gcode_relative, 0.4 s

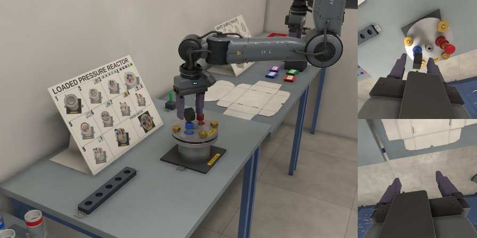R 200 -270 1099, 0 0 -100, 0 -100 0, 94. L 370 354 998, 0 0 -100, -57 -82 0, 56. Base. Camera -117 1363 1510, 42 -80 -43, -88 -47 1

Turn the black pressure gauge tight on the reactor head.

T2 G91 G1 X-0.7 Y-1.0 Z-0.1 A-0.1 B-0.1 C48.1 S56.3
